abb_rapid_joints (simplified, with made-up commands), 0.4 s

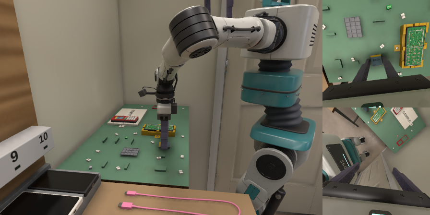R joints 153 7 -106 76 151 -108 0, 313 -27 504, -4 -11 -99, 92 -40 1, 128. L joints 97 83 -126 124 -107 66 -101, 312 374 19, 0 0 -100, 58 -82 0, 48. Torso joints 389. Base. Camera -126 938 388, 60 -74 -30, -78 -63 0
T_ROB_R: MoveAbsJ [152.8,7.2,-105.7,76.4,150.7,-107.6,-0.5], v10, fine, tool0;
T_ROB_R: g_MoveTo 128.0;
T_ROB_L: MoveAbsJ [96.9,83.3,-126.2,123.7,-106.7,65.6,-100.9], v10, fine, tool0;
T_ROB_L: g_MoveTo 47.6;
Set_torso [388.6];
Set_base [0.0,0.0,0.0];

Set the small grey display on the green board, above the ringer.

T_ROB_R: MoveAbsJ [152.8,7.3,-105.7,76.5,150.7,-107.6,-0.5], v10, fine, tool0;
T_ROB_L: MoveAbsJ [97.8,83.6,-125.3,124.2,-105.7,67.1,-101.1], v10, fine, tool0;
T_ROB_L: g_MoveTo 36.6;
Set_base [-0.2,0.0,0.0];
